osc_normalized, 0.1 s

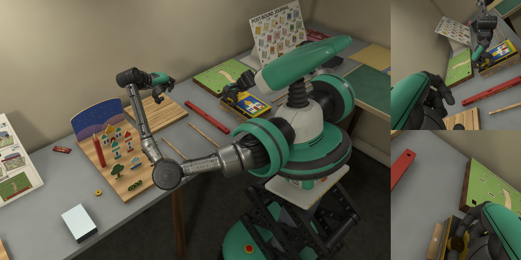R 489 -77 32, 0 1 -100, 98 -19 -1, 10, tips 17 29 107, 18 64 108, 6 44 63, -10 42 56, -22 42 51. L 481 287 261, 6 -26 -96, -23 94 -26, 17, tips 17 -24 106, 17 -69 108, 7 -43 74, -10 -40 66, -21 -39 59. Base. Camera -327 832 992, 56 -47 -68, -65 -76 0

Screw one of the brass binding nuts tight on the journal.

[0.004, -0.002, 0.001, 0.003, -0.005, -0.020, 1.00, 0.000, 0.000, 0.000, 0.000, 0.000, 0.000, 0.000, 0.000, 0.000, 0.000, 0.000, 0.000, 0.000, 0.000, 0.000, 0.000, 0.000, 0.000, 0.000, 0.000, 0.000, 0.65, 0.000, 0.000, 0.000, 0.000, 0.000, 0.000, 0.000, 0.000, 0.000, 0.000, 0.000, 0.000, 0.000, 0.000, 0.000, 0.000, 0.000, 0.000]
